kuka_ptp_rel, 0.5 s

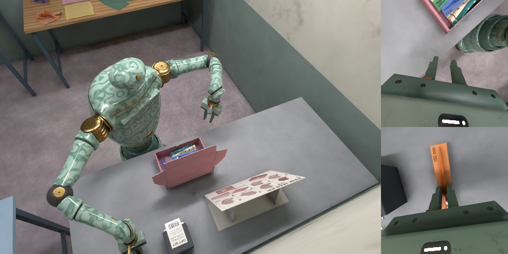R joints 110 70 -120 89 -120 66 35, 540 -503 847, 28 -15 -95, -47 -88 0, 13. L joints 93 64 -75 122 134 -108 8, 420 239 972, -2 -21 -98, -100 -8 4, 30. Torso joints 265. Base. Camera 778 -437 2039, -32 45 -84, 81 59 1

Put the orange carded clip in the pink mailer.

R: PTP_REL {A1 6.92, A2 9.32, A3 0.59, A4 16.44, A5 -7.25, A6 9.74, A7 -3.26}
R: GRIP(10.6)
